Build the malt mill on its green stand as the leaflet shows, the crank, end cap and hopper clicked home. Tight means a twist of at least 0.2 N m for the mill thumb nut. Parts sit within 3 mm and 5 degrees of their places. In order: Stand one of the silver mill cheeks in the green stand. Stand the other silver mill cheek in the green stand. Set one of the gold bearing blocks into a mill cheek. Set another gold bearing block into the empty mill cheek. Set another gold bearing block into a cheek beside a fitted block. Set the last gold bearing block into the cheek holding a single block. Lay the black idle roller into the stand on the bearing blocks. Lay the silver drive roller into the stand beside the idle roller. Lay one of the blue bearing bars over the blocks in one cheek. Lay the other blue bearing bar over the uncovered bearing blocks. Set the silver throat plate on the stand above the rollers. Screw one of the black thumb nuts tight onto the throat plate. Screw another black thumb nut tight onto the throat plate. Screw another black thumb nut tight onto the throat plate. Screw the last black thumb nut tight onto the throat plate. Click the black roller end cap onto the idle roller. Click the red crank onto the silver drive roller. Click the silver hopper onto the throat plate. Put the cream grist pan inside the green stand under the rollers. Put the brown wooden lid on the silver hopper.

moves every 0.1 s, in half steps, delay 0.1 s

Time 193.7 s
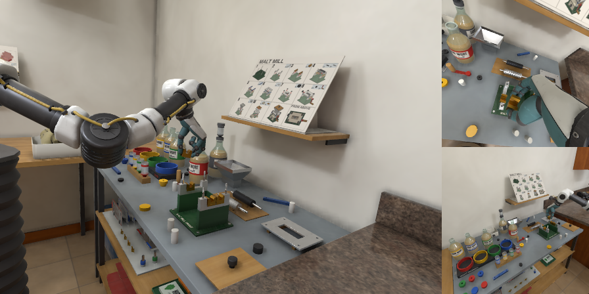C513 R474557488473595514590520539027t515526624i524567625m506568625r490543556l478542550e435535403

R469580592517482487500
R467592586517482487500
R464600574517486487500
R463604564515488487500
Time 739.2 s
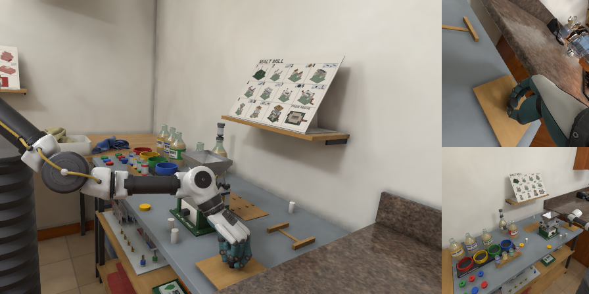C513 R515608409500600500591500458021t515528624i524564625m506563625r490541566l479539559e412555407

Rt502519495i499496498m499491497r500500497l501500497
Ri499494498
Rt501515496i499493498r500500497l501501498
Rr500500497l500500498
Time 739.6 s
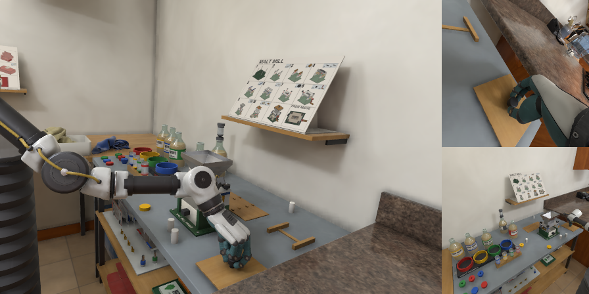C513 R515608409500600500591500458018t515531624i524565625m506563625r490540563l479539557e412555407

Rl500500498
Rr500500497l500500498
hold
Rr499501497l500501498
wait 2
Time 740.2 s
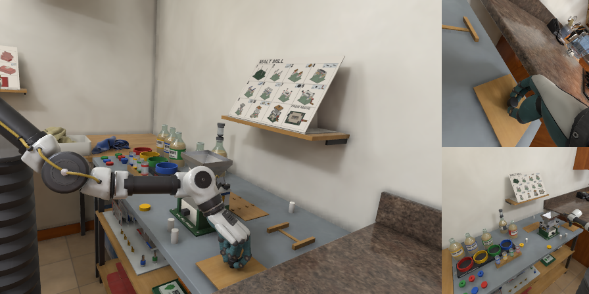C513 R515608409500600500591500458018t515531624i524565625m506562625r490541558l479540553e412555407

R498472502r500501498l500501499
R500446502
R504416502t500515495m500491497r500501499l500501499
R506398504t500514496m500492497r500502499
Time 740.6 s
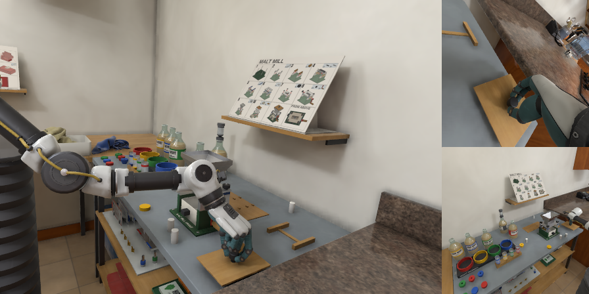C513 R516602409500600500591500458018t515531624i524565625m506562625r490542556l478541552e412555406

R509376510500498500500t500516495i499492498m500491497
R505364520502494502500t501518494i498491497m500490495
R496364538504484506500t501520493i498490497m500489495
R489368555506474508500
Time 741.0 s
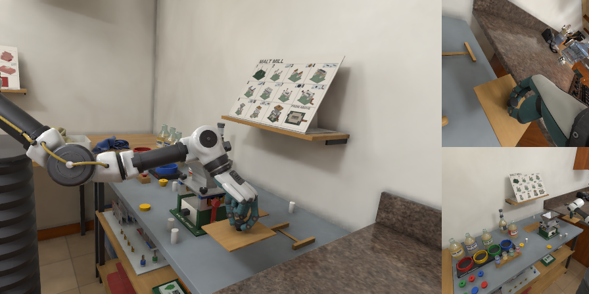C513 R517576413499600501593501462017t515531624i524565625m506562625r490543556l478542551e418549407

R484380573508464508500
R479390589510456507500
R475398599510448505500
R472402604510442503500
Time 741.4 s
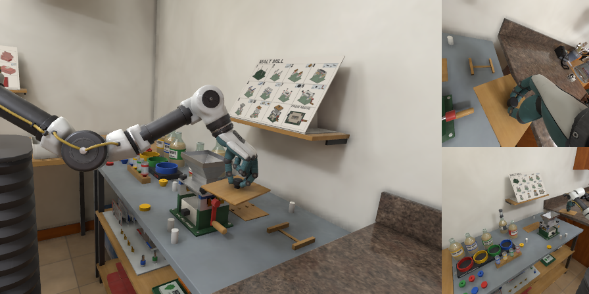C513 R514557427494600506599507485017t515531624i524565625m506562625r490543556l478542551e422543411

R468406602510438501500
R464408602508436498500
R460406602508432494500
R456408603507430490500
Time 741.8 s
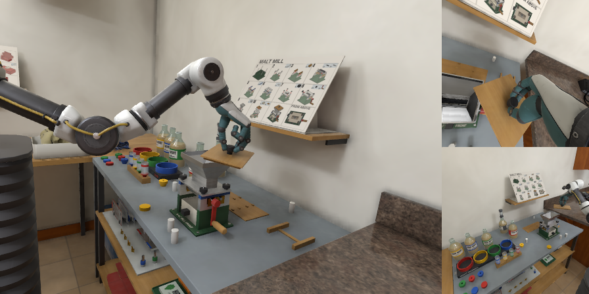C513 R507537450491599508594506533016t514532624i524565625m506560625r490543556l478542551e425533422

R451410599505428486500
R447418597505428484500
R445438593503428482500
R445470587501430482500
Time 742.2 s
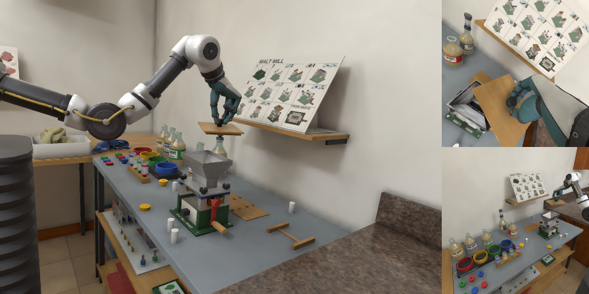C513 R500523467497600508572497569015t513532624i524565625m506559624r490543556l478542551e426527428

R455532565495444488500
R470584542492462494500
R483606517490482501500
R488594503492492502500i498488496m500493497
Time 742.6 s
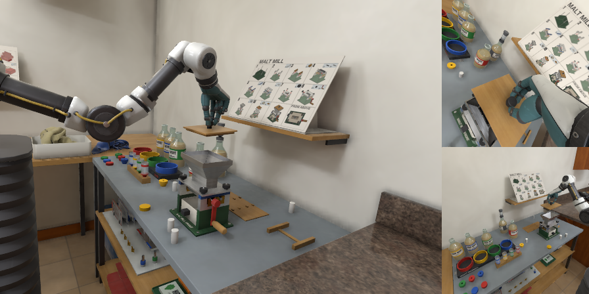C513 R492534478502600503543497590015t513532624i524565625m506559624r490543556l478542551e422532434

R490568497494498504500
R492546498
R494522500
hold
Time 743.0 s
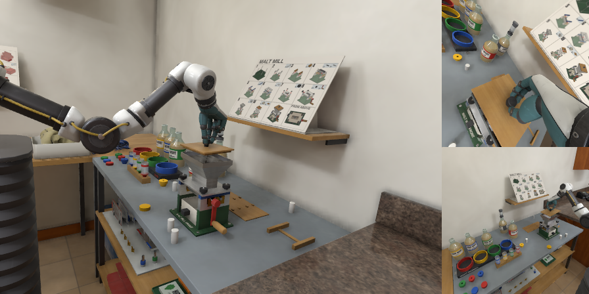C513 R491545478499600500542500591015t513532624i524565625m506559624r490543556l478542551e420537433

hold
Rt504518494
hold
hold
R498498500500502506500
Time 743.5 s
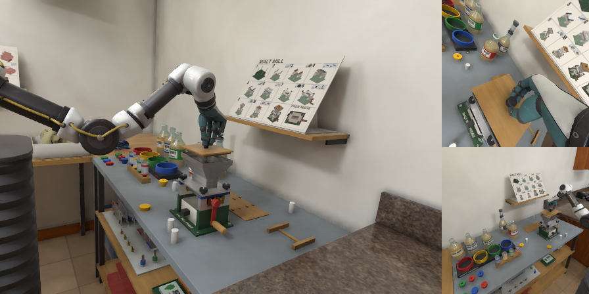C513 R491546478500600500542500591015t514532624i524565625m506559624r490543556l478542551e419537433

R500500498503502512500
R502502498503504516500
R502504496503504516500
R500508498503502512500
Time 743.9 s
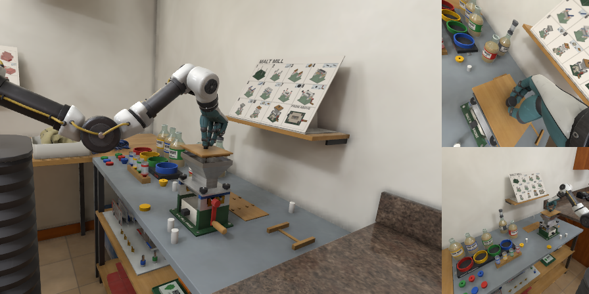C513 R492546477492600502544502590015t514532624i524565625m506559624r490543556l478542551e421535432

R498510498
R502506500
R506502500
R504498500500500496500
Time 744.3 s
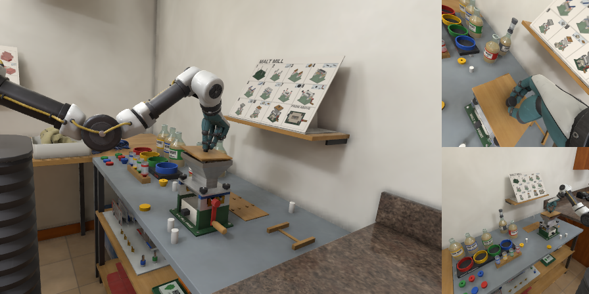C513 R492549477488599503544503590015t514532624i524565625m506559624r490543556l478542551e422534431

R498502500500500492500
R494504500499500490500
R492504500499500490500
R492504500500502492500
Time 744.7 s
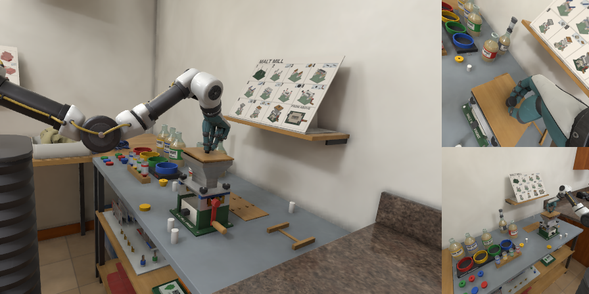C513 R493550477492600503544501590015t514532624i524565625m506559624r490543556l478542551e421536431

R492504500500502494500
R492500500
hold
hold
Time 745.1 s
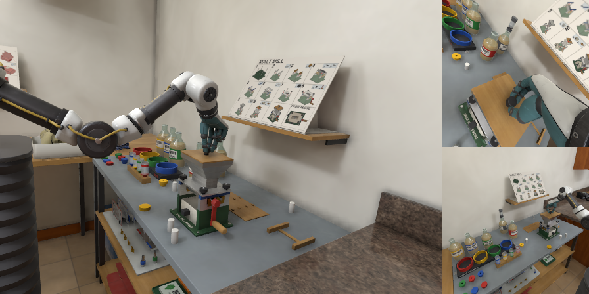C513 R492551477496600503545499589015t514532624i524565625m506559624r490543556l478542551e419539430

hold
R496496500500498500500t501509498i499494499m500497499
Rt500499500i500499500m500499500
Rt500498500i500502500m500502500
R498492500t500496500i500504500m500504500
R498472500t500492500i500509500m500511500r500499502l500499501
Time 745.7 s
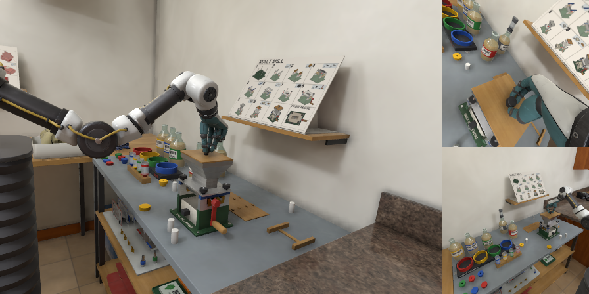C513 R492551477496600503544499590018t514530624i524566625m506560625r490543556l478542551e419539430

R496446498502500500500t501498500i500502500m500505500l500500503
R489436487510500503500t501488500i500511500m500514501r500498506l500500503
R480440469521500509500t501479500i500520500m500522501r500499504l501499503
R465440454527496513500t500476500i500521500m500524501l501497504
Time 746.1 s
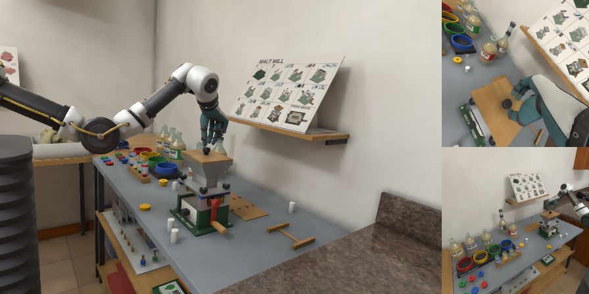C513 R492543476495600505544498590032t515524624i524573626m506569625r490542558l478541553e421536430

R451436445527492517500t500483500i499513500r500498504
R433432442523486517500l500499504
R419436444519482517500l500500502
R407444449511478517500r500500502
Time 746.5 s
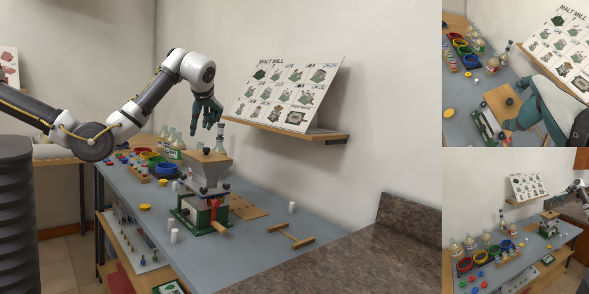C513 R482530466484596522540485591078t515500625i523594626m506592626r490540564l478539558e424538408

R405454455505478518500l501500501
R420466464501482516500
R441476475499486512500
R465486486
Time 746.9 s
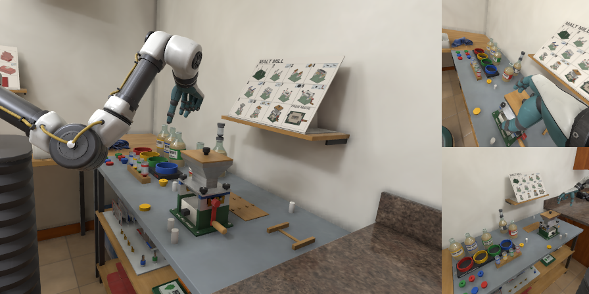C513 R466523458473593523530485594078t515500625i523594626m506593626r490540566l479539559e424537396

hold
hold
R496498502
hold
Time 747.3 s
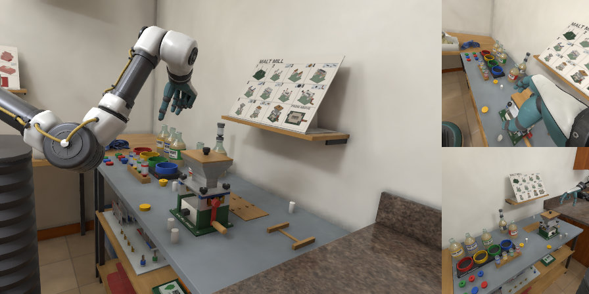C513 R462521456469593522527487595078t515500625i523594626m506593626r490540566l479539560e424537393

hold
hold
hold
hold
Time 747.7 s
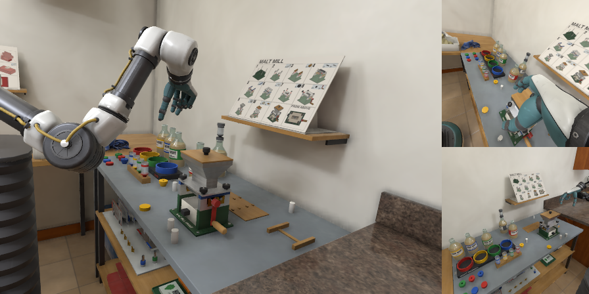C513 R462521456469593522527487595078t515500625i523594626m506593626r490540566l479539560e424537393

hold
hold
hold
hold
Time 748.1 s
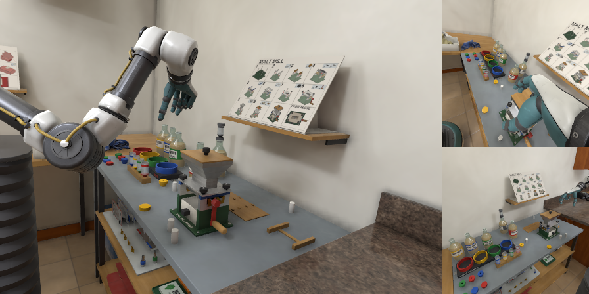C513 R462521456469593522527487595078t515500625i523594626m506593626r490540566l479539560e424537393

done
